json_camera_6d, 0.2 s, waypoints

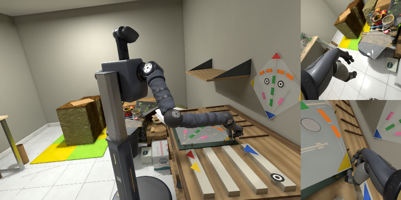R 522 252 940, 23 95 20, 71 -31 64, 16, tips 17 25 107, 17 68 108, 7 44 75, -10 40 66, -21 39 60. L -242 -61 1657, 11 96 27, 76 10 -65, 33, tips 15 -23 125, 24 -71 126, 6 -71 125, -10 -40 66, -21 -39 59. Base. Camera 1427, -11 -96 -27
{"right": {"position": [0.522, 0.252, 0.940], "rotation": [-0.668, 0.005, 0.744, 0.706, -0.309, 0.637], "gripper": 0.016, "thumb": [0.017, 0.025, 0.107], "index": [0.017, 0.068, 0.108], "middle": [0.007, 0.044, 0.075], "ring": [-0.010, 0.040, 0.066], "little": [-0.021, 0.039, 0.060]}, "left": {"position": [-0.242, -0.061, 1.657], "rotation": [0.643, -0.279, 0.713, 0.757, 0.095, -0.646], "gripper": 0.033, "thumb": [0.015, -0.023, 0.125], "index": [0.024, -0.071, 0.126], "middle": [0.006, -0.071, 0.125], "ring": [-0.010, -0.040, 0.066], "little": [-0.021, -0.039, 0.059]}, "base": [0.000, 0.000, 0.000]}

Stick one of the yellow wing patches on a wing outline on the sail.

{"right": {"position": [0.522, 0.252, 0.940], "rotation": [-0.668, 0.005, 0.744, 0.706, -0.311, 0.636], "gripper": 0.015, "thumb": [0.017, 0.025, 0.106], "index": [0.017, 0.067, 0.108], "middle": [0.007, 0.044, 0.075], "ring": [-0.010, 0.041, 0.065], "little": [-0.021, 0.039, 0.059]}, "left": {"position": [-0.242, -0.061, 1.657], "rotation": [0.643, -0.279, 0.713, 0.757, 0.095, -0.646], "gripper": 0.033, "thumb": [0.015, -0.023, 0.125], "index": [0.024, -0.070, 0.126], "middle": [0.006, -0.070, 0.125], "ring": [-0.010, -0.040, 0.066], "little": [-0.021, -0.039, 0.059]}, "base": [0.000, 0.000, 0.000]}
